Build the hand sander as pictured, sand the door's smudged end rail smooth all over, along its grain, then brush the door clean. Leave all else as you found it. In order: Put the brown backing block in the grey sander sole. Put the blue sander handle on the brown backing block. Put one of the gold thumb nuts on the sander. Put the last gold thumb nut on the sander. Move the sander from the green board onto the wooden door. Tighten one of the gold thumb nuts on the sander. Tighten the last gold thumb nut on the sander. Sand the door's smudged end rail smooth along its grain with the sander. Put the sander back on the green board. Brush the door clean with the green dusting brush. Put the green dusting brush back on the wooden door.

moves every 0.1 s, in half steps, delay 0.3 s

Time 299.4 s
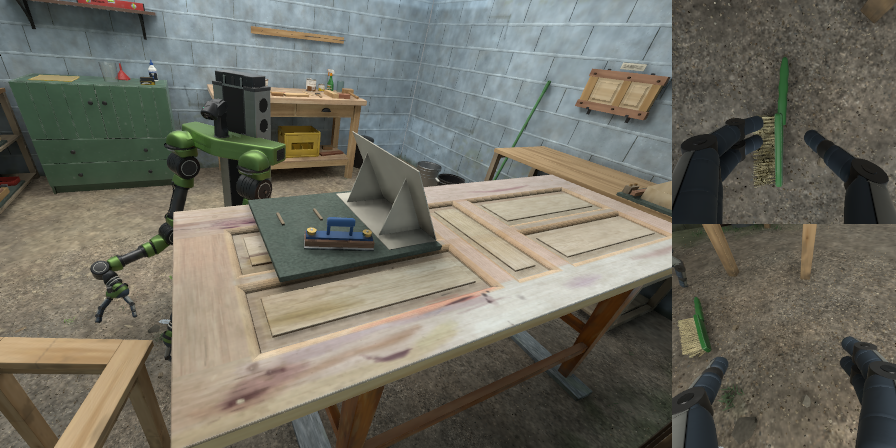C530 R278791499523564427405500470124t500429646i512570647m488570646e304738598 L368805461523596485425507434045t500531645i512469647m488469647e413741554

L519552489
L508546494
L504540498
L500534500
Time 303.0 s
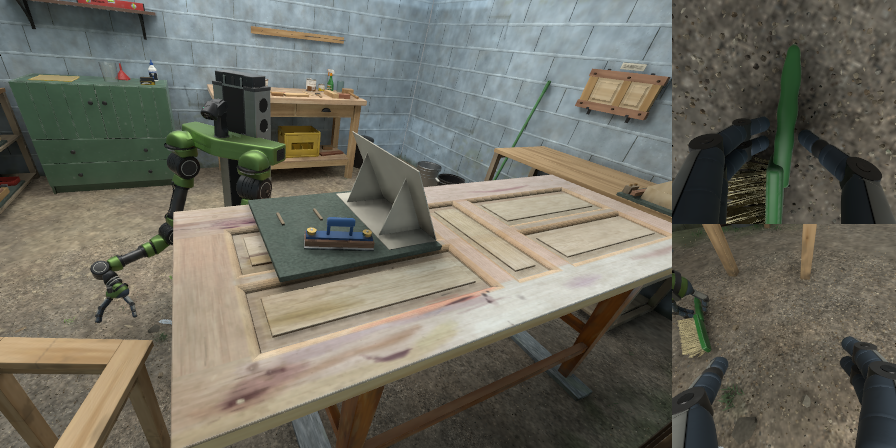C530 R278791499523564427405500470124t500429646i512570647m488570646e304738598 L377835455518598489427506432030t500524645i512477646m488477646e410738542

Lt500490495i500507497m500508496
Lt500479488i500515492m500517491
L500504500t500474485i500519490m500521489
Li500519491m500521490
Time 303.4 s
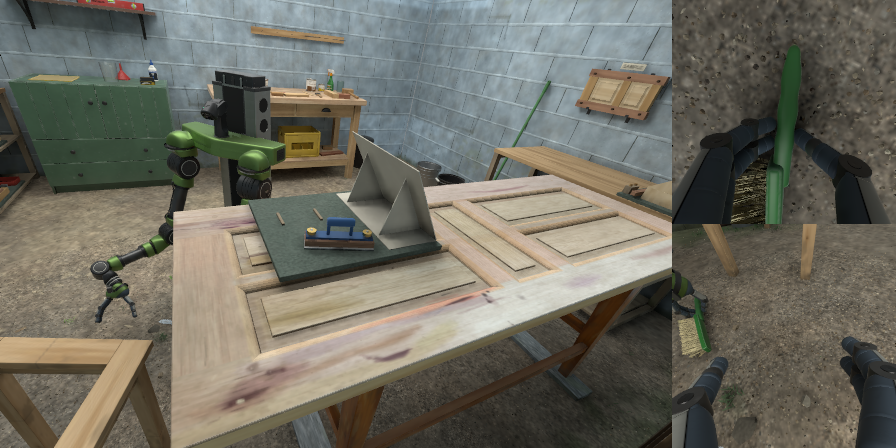C530 R278791499523564427405500470124t500429646i512570647m488570646e304738598 L377835455518598489427506432018t500518646i512483648m488483648e410737542

Lt500474487i500522491m500524490
Li500523490
Lm500524489
hold
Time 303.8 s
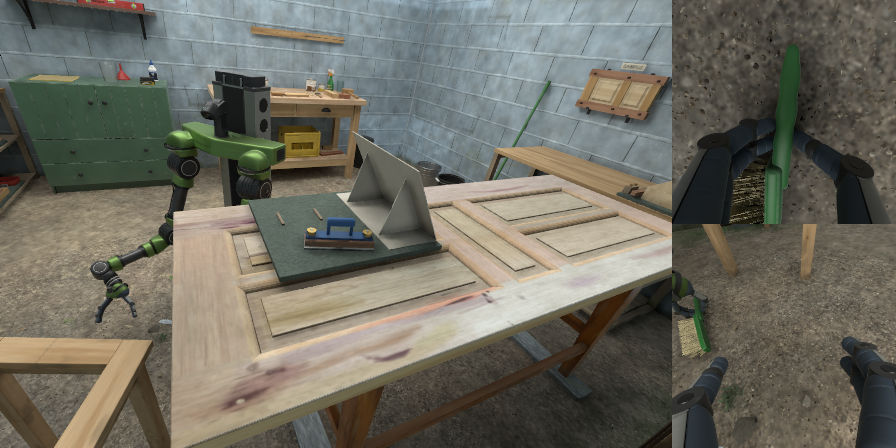C530 R278791499523564427405500470124t500429646i512570647m488570646e304738598 L377835455518598489427506432015t500516643i512483646m488483646e410737542

hold
L500496500
L500490500
L500484500
L500480500
L500474500
L500468500
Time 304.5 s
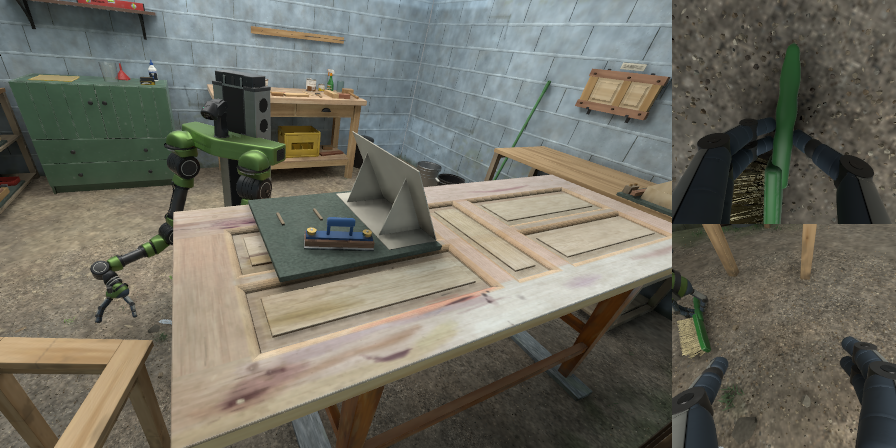C530 R278791499523564427405500470124t500429646i512570647m488570646e304738598 L377834455518598489427506432015t500516643i512483646m488483646e410738542

L500462500
L499460498
L500462500
L500466500
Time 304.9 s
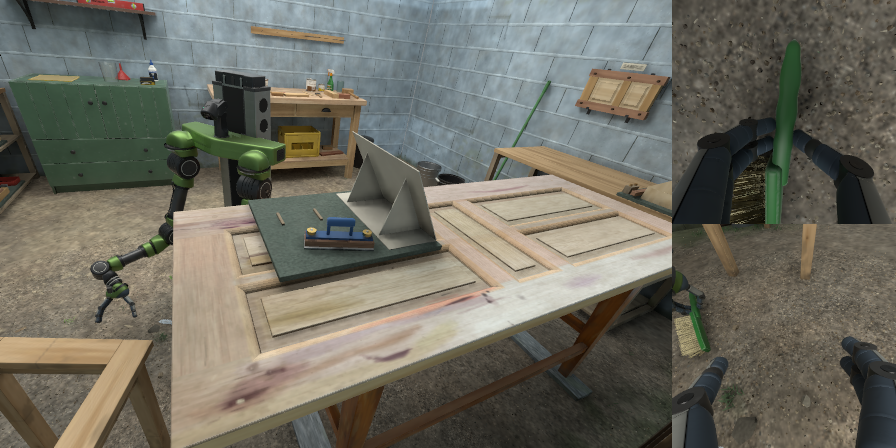C530 R278791499523564427405500470124t500429646i512570647m488570646e304738598 L377830455519598488427506432015t500516643i512483646m488483646e411739545

L500472500
L500478500
hold
hold
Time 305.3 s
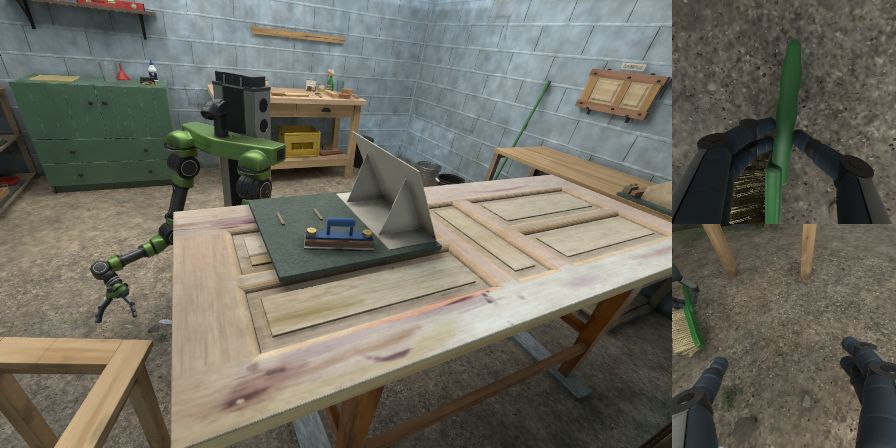C530 R278791499523564427405500470124t500429646i512570647m488570646e304738598 L377823455519598488427506432015t500516643i512483646m488483646e413740548

hold
R497488504497502499500 L493494494501502502500
R495470509495502498500 L487488491499502503500
R493450517491504495500 L480480485497504504500t500475488i500522491m500525488
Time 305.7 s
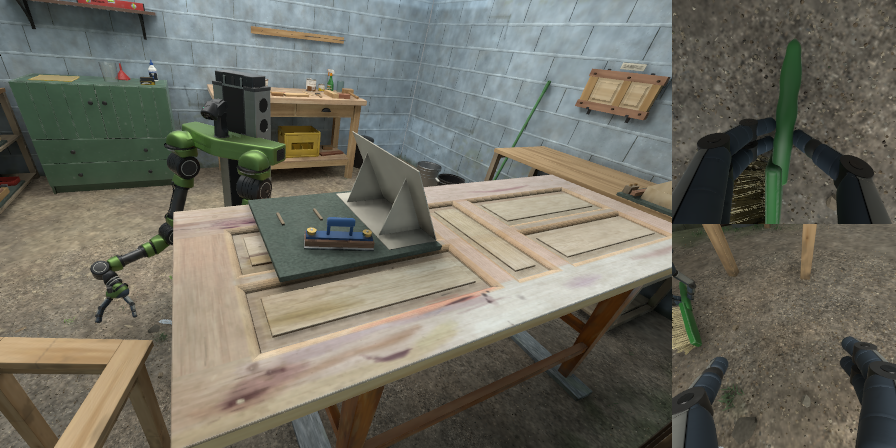C530 R278791499523564427405500470124t500429646i512570647m488570646e304738598 L377820455519598488427506432015t500516643i512483645m488483646e413740549

R489434523488506494500 L474476483495504504500
R487416528486510493500 L468468480494506505500
R485402534483512493500 L461462479492508506500
R483384539479516492500 L455454475490508507500
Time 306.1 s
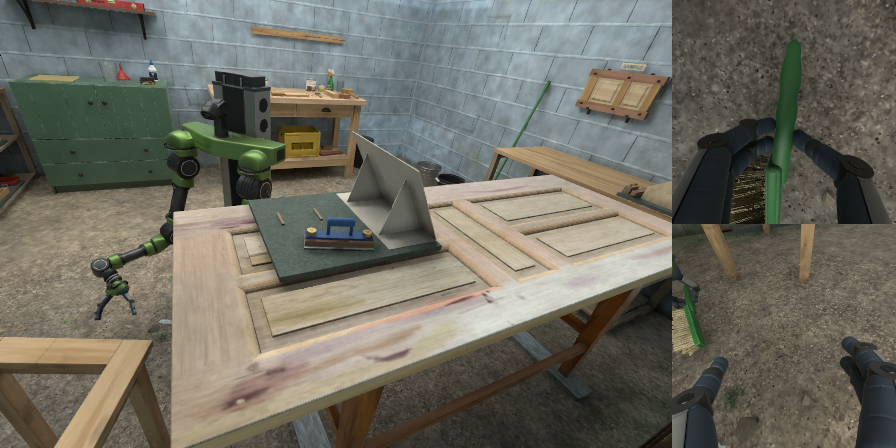C530 R277787501523562425404501471124t500429646i512570647m488570646e305739600 L375818454518598487426505432015t500516643i512483646m488483646e413740548

R481370544476516491500 L449448471488510508500
R483362548476518491500 L442440470486510509500
R482358551476516491500 L440434471486512509500
R484356554475516494500 L437432475486512509500
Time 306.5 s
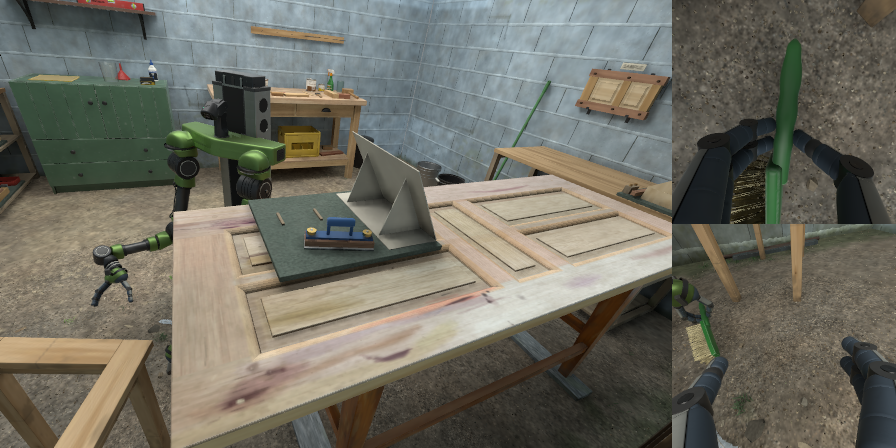C530 R275770506520554418402502478124t500429646i512570647m488570646e310741607 L369812450515597481424499435015t500516644i512483646m488483646e411739547

R485356556475514494500 L435430475486512509500
R485356558476516496500 L434428478486512509500
R485358558479514497500 L435426480486512509500
R487362557479514499500 L437428484486512509500
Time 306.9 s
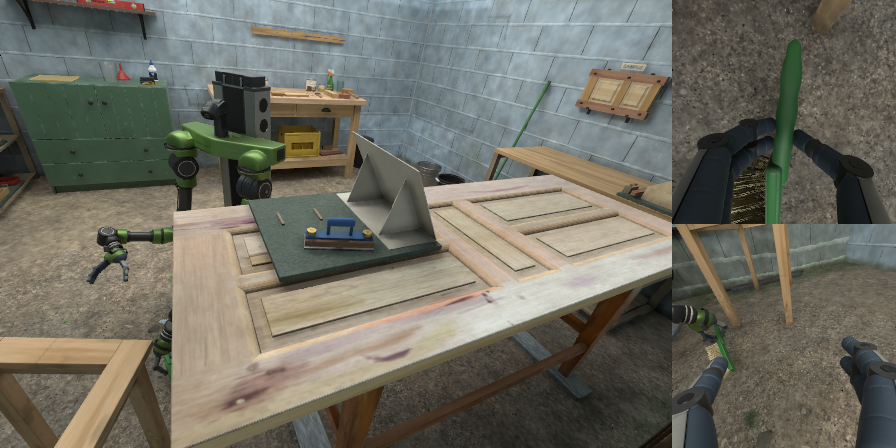C530 R271745515513541410401504488124t500429646i512570647m488570646e314742613 L358801445509596472420490441015t500516644i512483646m488483646e409739546

R489368556479512499500 L436426486485512510500
R492380553482510500500 L437426488486512509500
R494394547486506502500 L440426491487512510500
R496412542489502505500 L445432495489512510500
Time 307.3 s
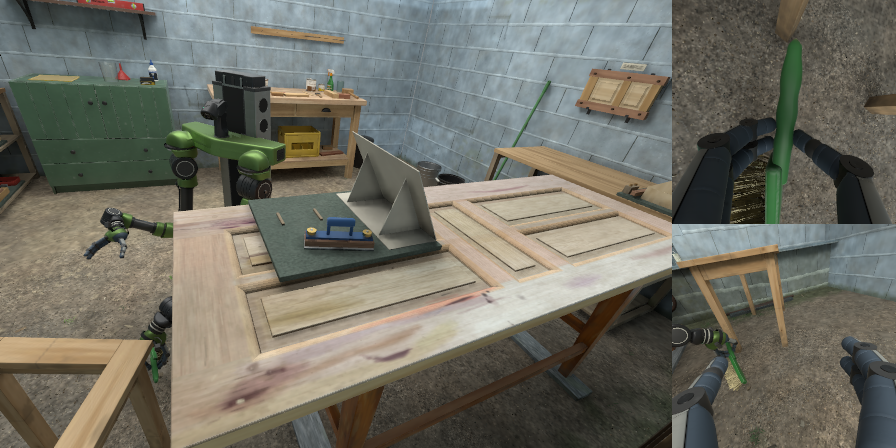C530 R268720525505528404400505496124t500429646i512570647m488570646e316742615 L347788441502593463416481448015t500516644i512483646m488483646e406737544

R496426537492500506500 L450438497489510510500
R498444532494498507500 L457446498490508507500
R499458525496498506500 L463454497492506506500
R499476516 L473464499494506505500
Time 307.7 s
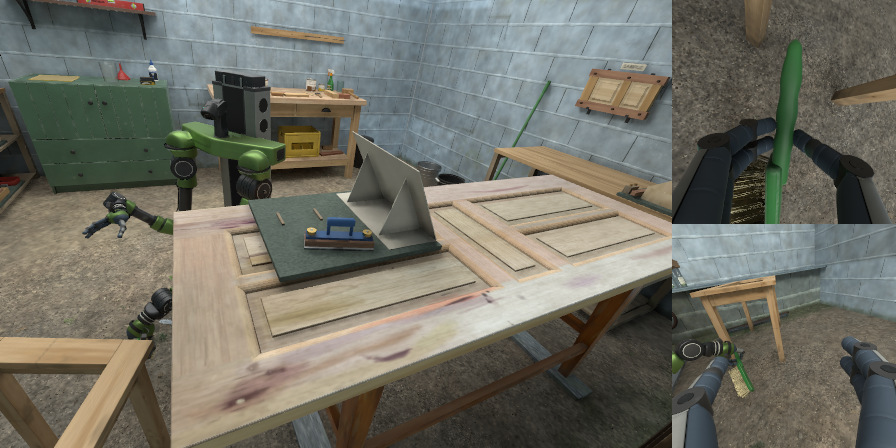C530 R267700534501520402400504500124t500429646i512570647m488570646e312742615 L336775439495589455414473457015t500516644i512483646m488483646e403736543

R501488506499498503500 L478472500
R500498500 L487484500
Lt500476488m500526487
hold
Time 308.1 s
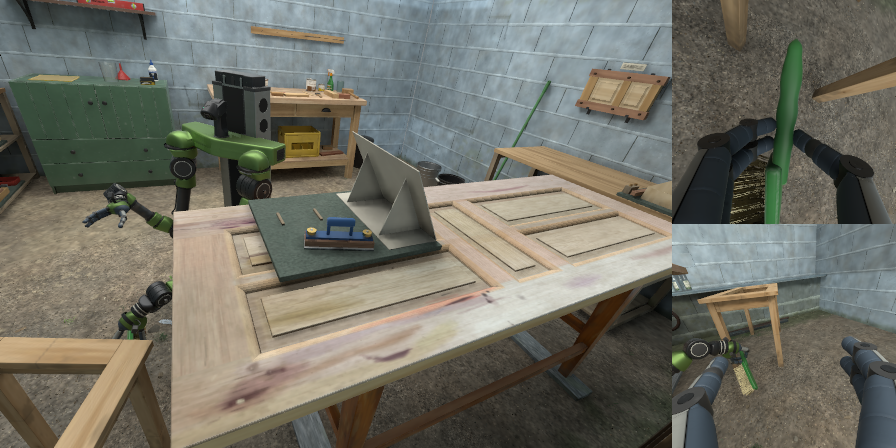C530 R266692539501517401400501499124t500429646i512570647m488570646e308741614 L329766439490586450413467462015t500516644i512483646m488483646e401736542

hold
hold
hold
R499500498
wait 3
L491496500497502504500
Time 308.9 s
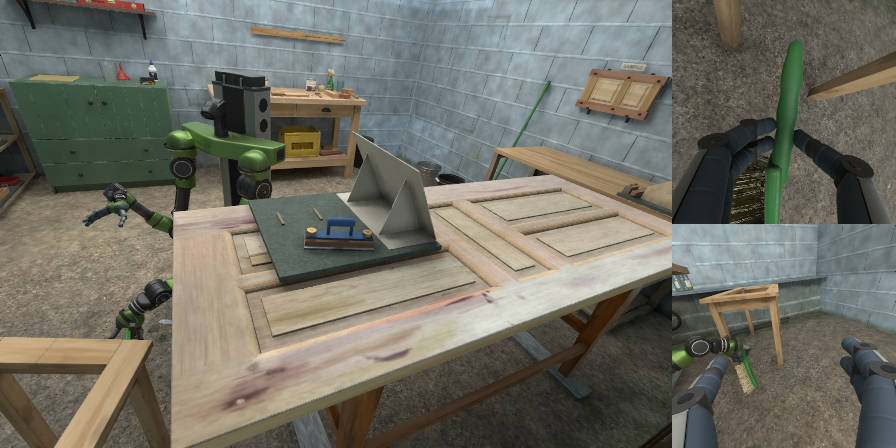C530 R266691539501517401400500499124t500429646i512570647m488570646e307741614 L327764439488585449413466463015t500516644i512483645m488483646e401735541

L482490500494504505500
L470482501491506509500
L463478502490506511500
L454470502485508514500
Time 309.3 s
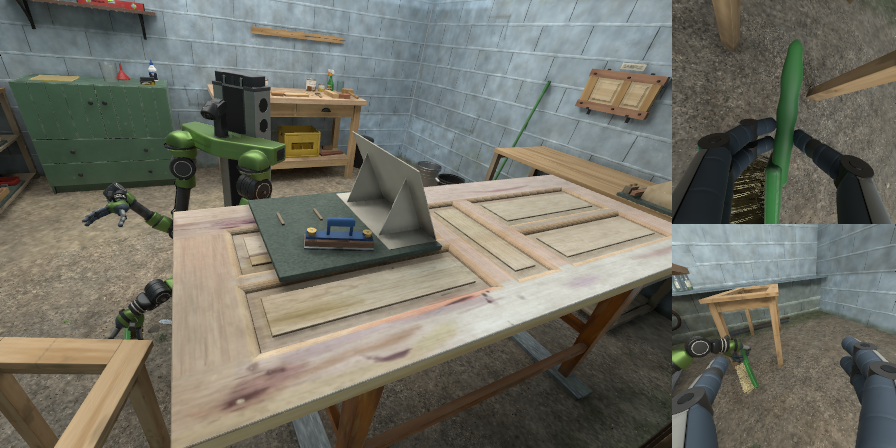C530 R266691539501517401400500499124t500429646i512570647m488570646e307741614 L327764439488585448413465464015t500516644i512483645m488483646e401736542

L446464503482508518500
L437454508479508521500
L433446508475508523500
L428436512473508526500
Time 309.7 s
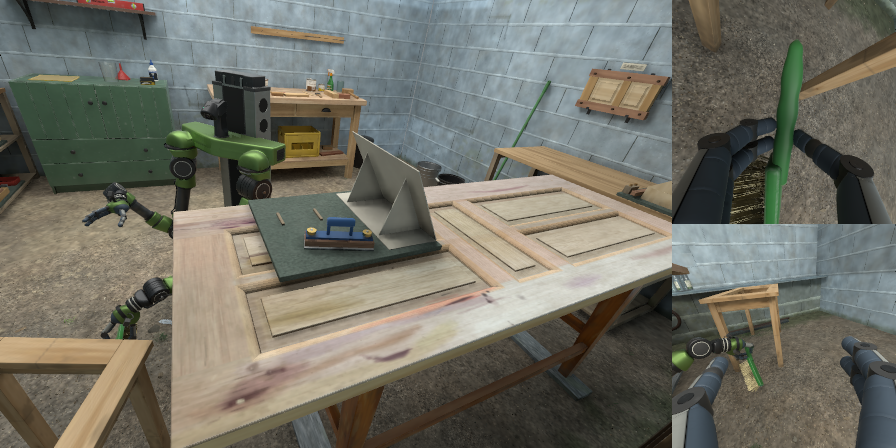C530 R266691539501517401400500499124t500429646i512570647m488570646e307741614 L320759439480579442414457471015t500516644i512484645m488483646e400736542

L429430514469506528500
L435424517466504527500
L443422516463500524500
L453420518462498522500
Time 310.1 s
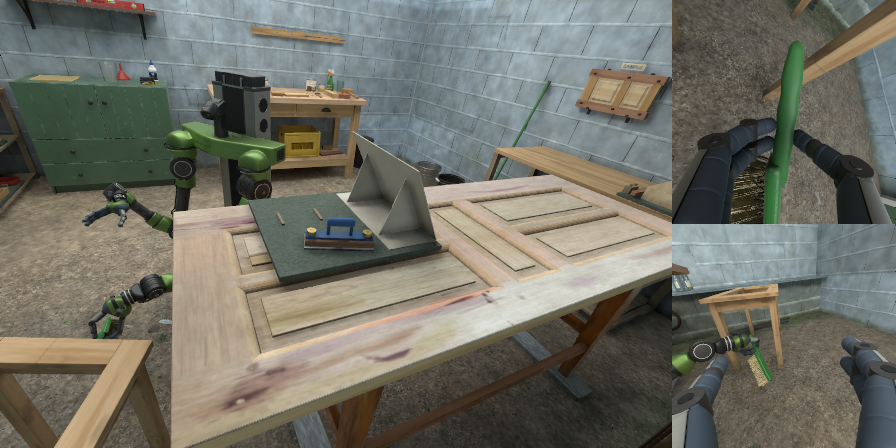C530 R266691539501517401400500499124t500429646i512570647m488570646e307741614 L307749440467566432420442483015t500516644i512484645m488483646e398735543

L460420519461496521500
L466418523461494521500
L473418526461492521500
L480418532462490522500
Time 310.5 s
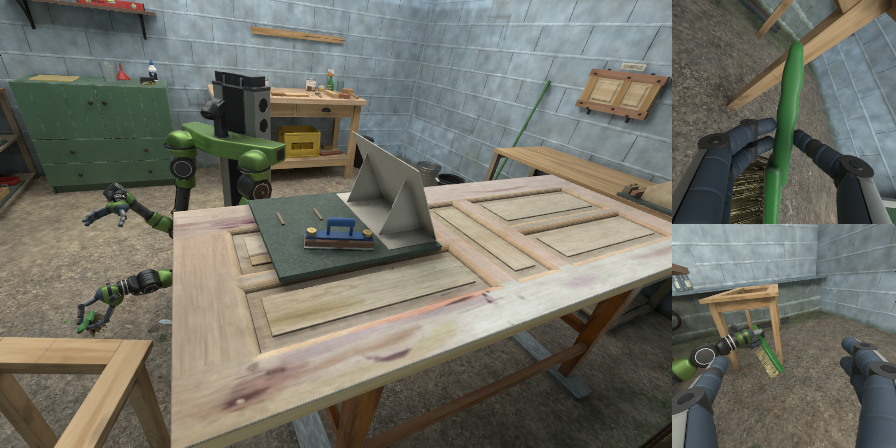C530 R266691539501517401400500499124t500429646i512570647m488570646e307741614 L297734443460544420429430498015t500516644i512484646m488483646e396735545

L486420536465486523500
L491424542468486526500
L497426546473484531500
L505434548476482534500t500476489m500527486
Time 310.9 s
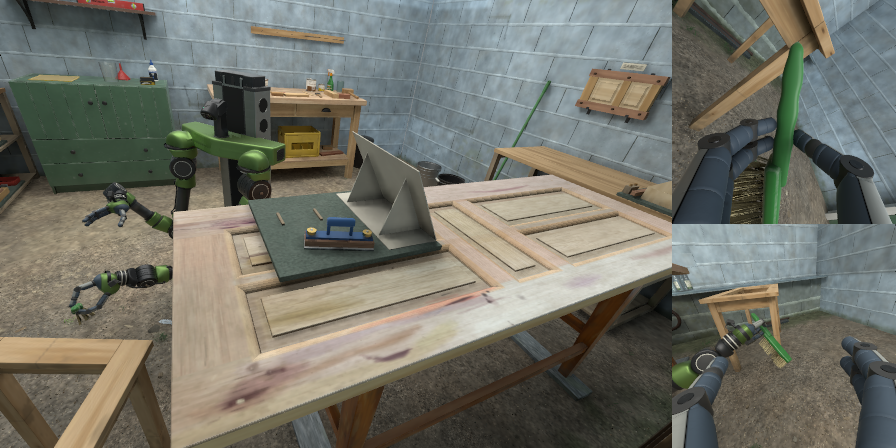C530 R266691539501517401400500499124t500429646i512570647m488570646e307741614 L292719448460518410438423512015t500516644i512484646m488483646e394735548

L512442549482480537500
L523452549487478537500
L531460547491476537500
L538472548495474536500
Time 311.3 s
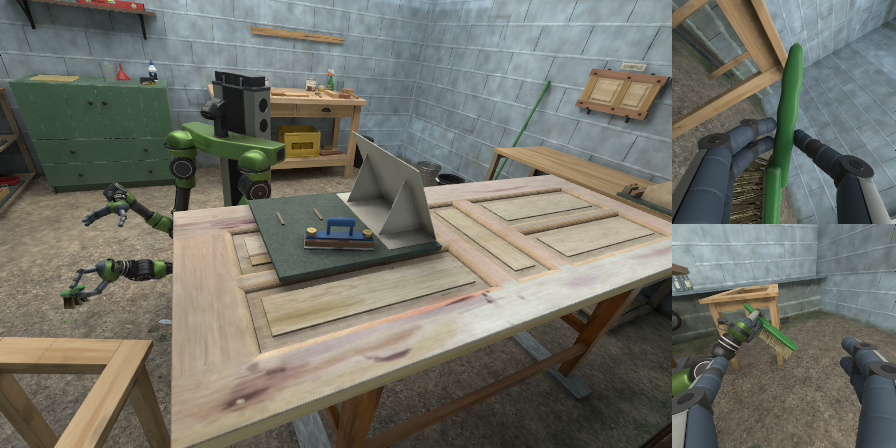C530 R266691539501517401400500499124t500429646i512570647m488570646e307741614 L292706456468496405450416520015t500516644i512484646m488483646e391735550

L543482548499472536500
L549496548503468534500
L551506547507466532500
L554518548511466528500
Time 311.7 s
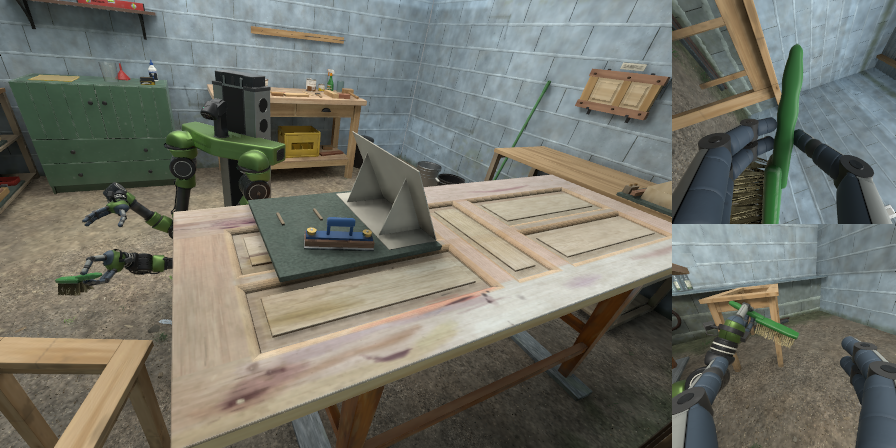C530 R266691539501517401400500499124t500429646i512570647m488570646e307741614 L298699465484485402467408519015t500516644i512484646m488483646e389735553

L554526549513466527500
L552532548516466524500
L546534547517470521500
L539534539517474516500
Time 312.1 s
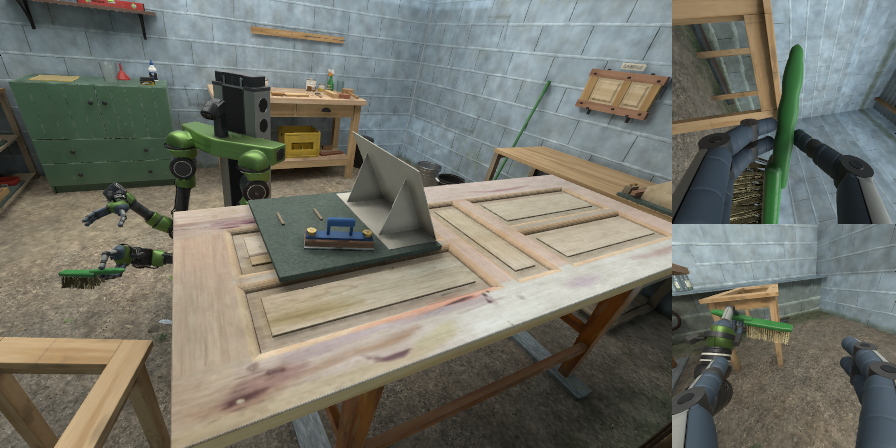C530 R266691539501517401400500499124t500429646i512570647m488570646e307741614 L307700473506488401481402511015t500516644i512484646m488483646e388735557

L533530533515478513500
L525526526513482509500
L518520520510486506500
L510512513
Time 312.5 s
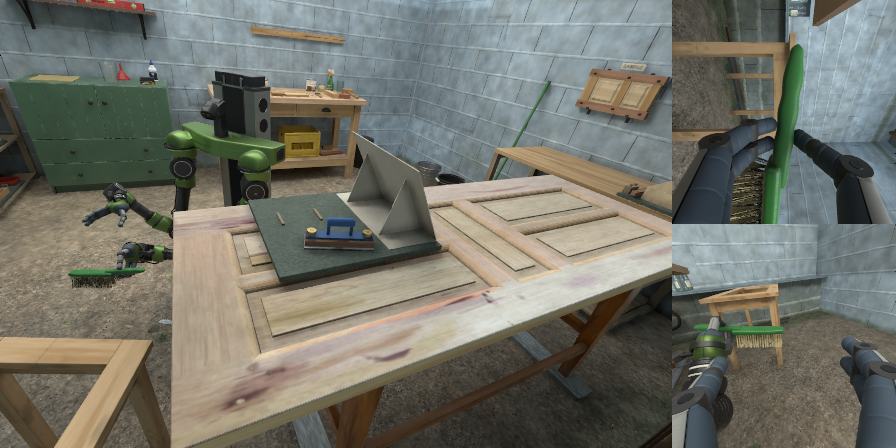C530 R266691539501517401400500499124t500429646i512570647m488570646e307741614 L316706481524499403491400499015t500516644i512484646m488483646e386735560

L505506506
hold
hold
L501500497499500503500
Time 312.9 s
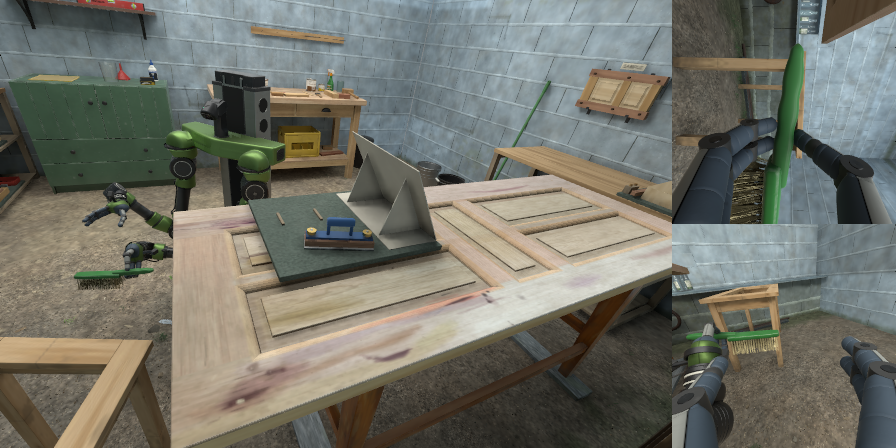C530 R266691539501517401400500499124t500429646i512570647m488570646e307741614 L319709485531505405494400493015t500516644i512484646m488483646e385735561

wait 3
R500496500 L500498500
R500490500e498490501 L500492500e498490501
R499482498e500482500 L500484500e498480501
R501476497e503472501 L501474497e498470501
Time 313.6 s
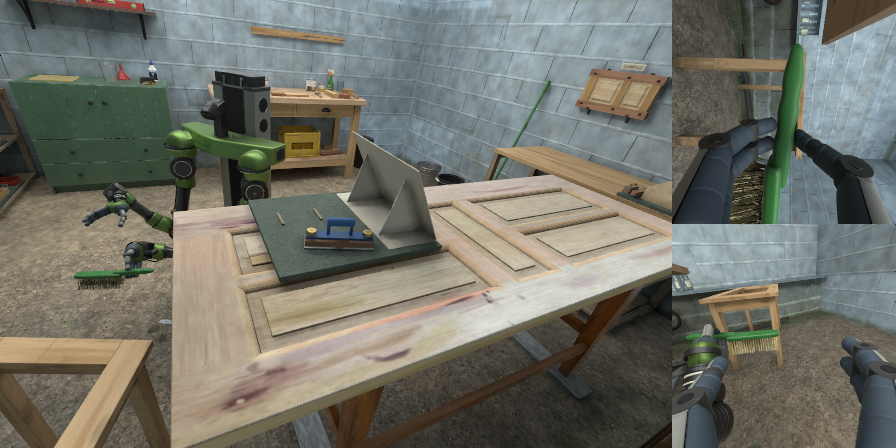C530 R266691539501517401400500499124t500429646i512570647m488570646e307741614 L319709485531504405495400494015t500516644i512484646m488483646e386735561

R501468497e503466501 L501468497e498464501
R502460499e501458502 L501460497e498458501
R502452499e498452501 L500452500e498452501
R501446497e496448500 L500446500e498448501
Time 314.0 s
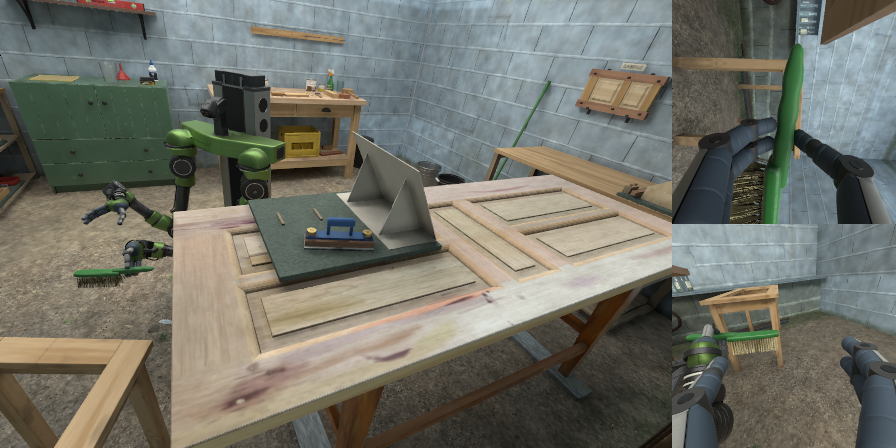C530 R266689539501517401400500499124t500429646i512570647m488570646e307739614 L319706485531504405495400494015t500516644i512484646m488483646e385732561

R501440497e492446497 L500438500e496446500
R501440497e493446499 L501440497e497446499
R500444500e496446500 L501444497e497446499
R500446500e497448499 L501446497e498446501
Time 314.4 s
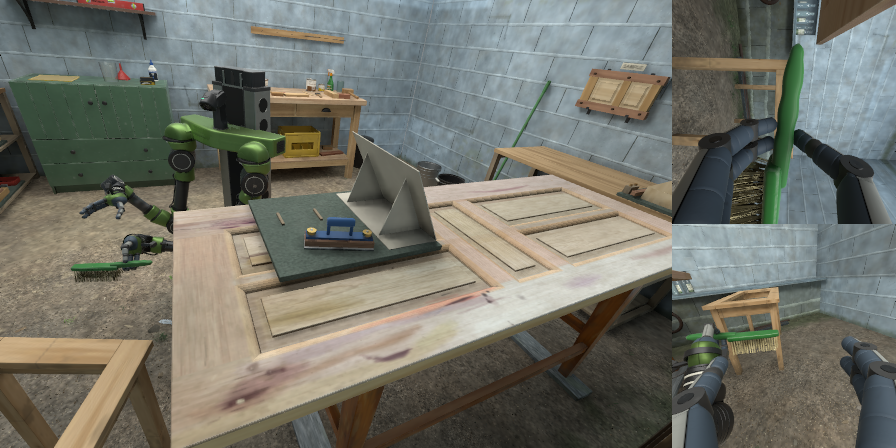C530 R266681539501517401400500499124t500429646i512570647m488570646e306731614 L319698485531504405495400494015t500516644i512484646m488483646e385724561

R499450498e501448502 L501450497e498448501
R501448497e498448501 L502448499e498448501
R501450497e501448502 L502452499e498448501
R501448497e500448500 L500450500e498448501
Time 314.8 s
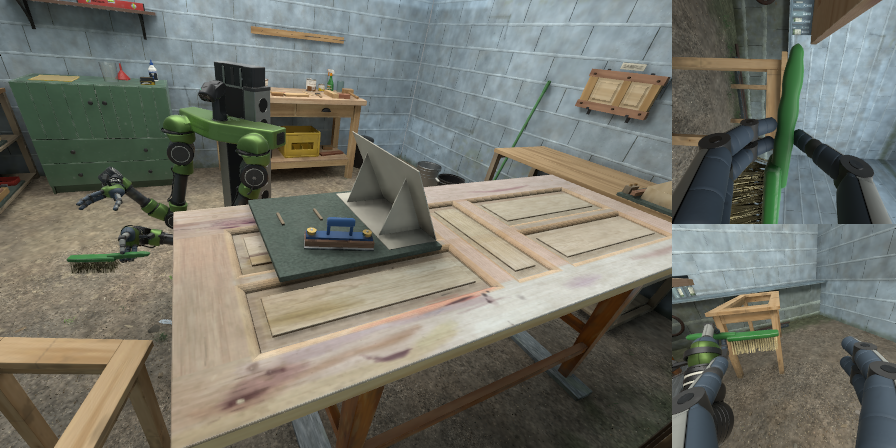C530 R266670539501517401400500499124t500429646i512570647m488570646e305721614 L319688485531504405495400494015t500516644i512484646m488483646e385715561

R501452497e501448502 L499452498e498446501
R501450497e501448502 L499450498e497446499
R502448499e498448501 L501446497e497446499
R502448499e498448501 L501446497e498448501
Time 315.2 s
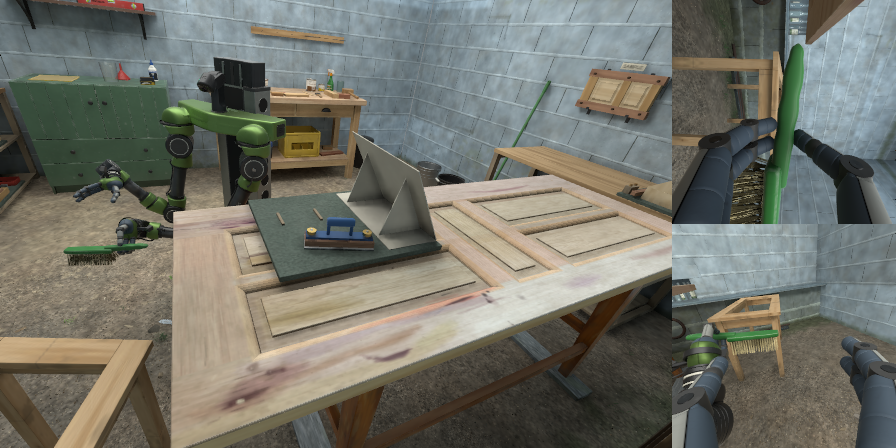C530 R266661539501517401400500499124t500429646i512570647m488570646e305712613 L319679485531504405495400494015t500516644i512484646m488483646e385706561

R502450499e498450501 L501450497e498448501
R501452497e500450500 L502452499e498448501
R501452497e501450502 L502452499e498448501
R501452497e501448502 L502452499e498448501
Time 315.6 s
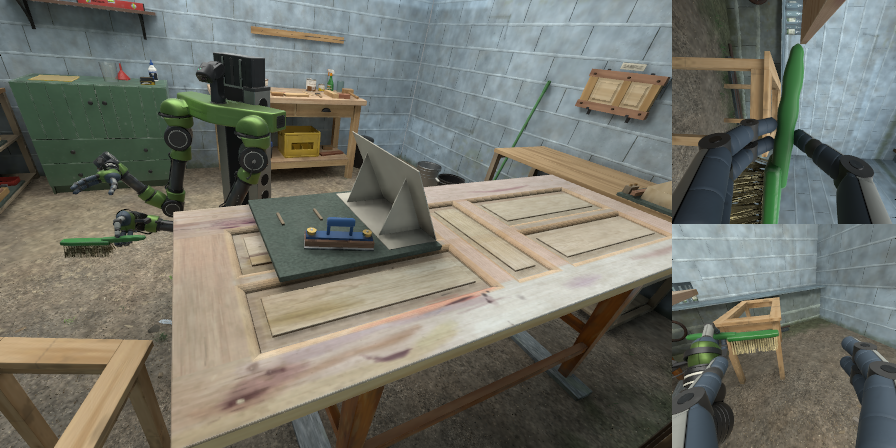C530 R266652539501517401400500499124t500429646i512570647m488570646e305703613 L319670485531504405495400494015t500516644i512484646m488483646e385697561

R501452497e501448502 L499452498e498448501
R501448497e498448501 L499448498e496448500
R501448497e498448501 L501448497e496448500
R499448498e498448501 L501448497e498448501
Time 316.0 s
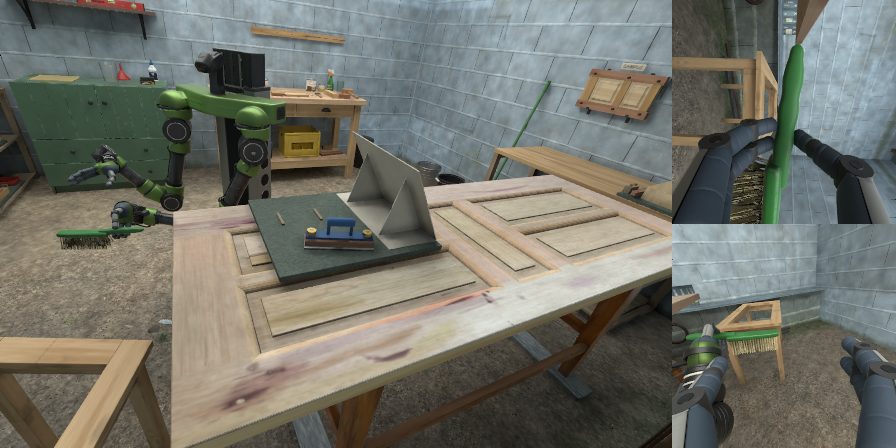C530 R266643539501517401400500499124t500429646i512570647m488570646e306695613 L319661485531504405495400494015t500516644i512484646m488483646e385688561

R499452498e501448502 L501452497e498448501
R501450497e498448501 L501450497e498448501
R502450499e500450500 L502450499e498448501
R502450499e501450502 L502450499e498448501
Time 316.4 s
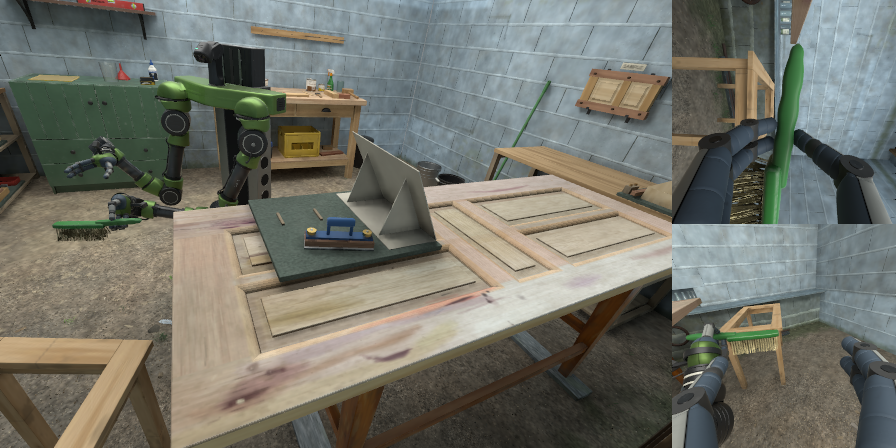C530 R266634539501517401400500499124t500429646i512570647m488570646e305686613 L319652485531504405495400494015t500516644i512484646m488483646e385679561

R501450497e501448502 L502450499e496448502
R501450497e498448501 L499450498e496446500
R501452497e501448502 L499452498t500477489e496448500
R501452497e501450502 L501452497e496448500
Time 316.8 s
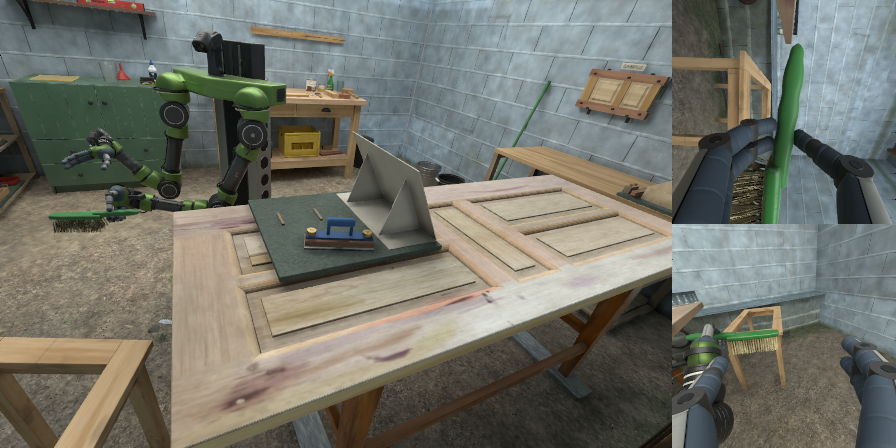C530 R266625539501517401400500499124t500429646i512570647m488570646e305677613 L319643485531504405495400494015t500516644i512484646m488483646e385671561

R501448497e498448501 L501448497e498448501
R501448497e498448501 L501448497e498448501
R501448497e498448501 L501448497e496448502
R501450497e500448500 L501450497e498448501
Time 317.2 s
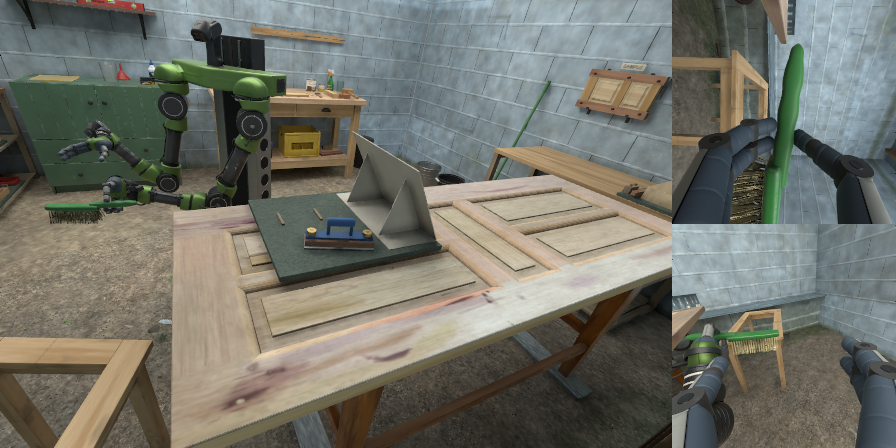C530 R266617539501517401400500499124t500429646i512570647m488570646e306668614 L319634485531504405495400494015t500516644i512484646m488483646e385662561

R501450497e500448500 L501450497e498448501
R501450497e501448502 L501450497e498448501
R501452497e501448502 L502452499e496448502
R501452497e501448502 L502452499e496448502
